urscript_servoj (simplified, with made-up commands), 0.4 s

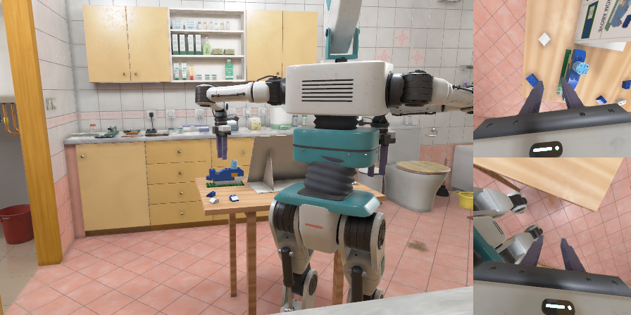R joints 82 33 -99 137 -104 86 49, 259 -101 145, 0 0 -100, 83 -56 0, 46. L joints 98 104 -109 83 90 -79 -48, 260 667 137, 0 -1 -100, -45 -89 1, 46. Torso joints 387. Base. Camera -1138 -384 475, 81 55 -19, 56 -83 -1
right: servoj([1.4367, 0.5802, -1.7339, 2.3945, -1.8229, 1.4947, 0.8509])
right: rq_move(163)
left: servoj([1.7087, 1.8212, -1.9060, 1.4548, 1.5638, -1.3714, -0.8314])
left: rq_move(164)
set_torso([0.387])
set_base([0.000, 0.000, 0.0000])

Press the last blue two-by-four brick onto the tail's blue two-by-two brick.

left: servoj([1.6350, 1.6248, -2.0870, 1.0614, 1.8025, -1.1810, -0.7848])
set_base([0.000, 0.000, 0.0001])
